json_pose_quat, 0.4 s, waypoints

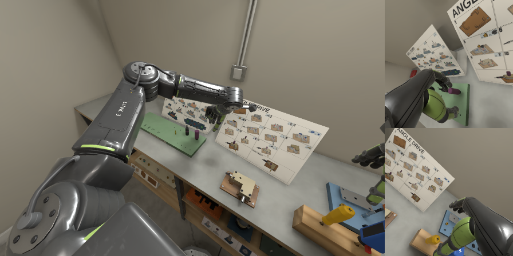R 457 -192 314, 0 0 -100, 100 0 0, 96, tips 15 -12 123, 21 106 124, 4 106 125, -13 107 122, -28 104 102. L 562 255 194, -15 16 -97, -78 -63 2, 46, tips 15 -17 124, 23 -78 125, 6 -78 125, -10 -40 66, -22 -39 60. Base. Head 36 40. Camera 93 49 598, 62 45 -64, 58 -81 0
{"right": {"position": [0.457, -0.192, 0.314], "rotation": [0.001, -0.707, -0.707, 0.000], "gripper": 0.096, "thumb": [0.015, -0.012, 0.123], "index": [0.021, 0.106, 0.124], "middle": [0.004, 0.106, 0.125], "ring": [-0.013, 0.107, 0.122], "little": [-0.028, 0.104, 0.102]}, "left": {"position": [0.562, 0.255, 0.194], "rotation": [0.041, -0.896, 0.429, 0.106], "gripper": 0.046, "thumb": [0.015, -0.017, 0.124], "index": [0.023, -0.078, 0.125], "middle": [0.006, -0.078, 0.125], "ring": [-0.010, -0.040, 0.066], "little": [-0.022, -0.039, 0.060]}, "base": [0.000, 0.000, 0.000], "head": [0.620, 0.697]}

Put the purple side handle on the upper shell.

{"left": {"position": [0.577, 0.358, 0.117], "rotation": [-0.002, -0.966, 0.257, 0.006], "gripper": 0.048, "thumb": [0.015, -0.015, 0.124], "middle": [0.006, -0.079, 0.125], "ring": [-0.010, -0.040, 0.067], "little": [-0.021, -0.039, 0.060]}, "head": [0.622, 0.697]}
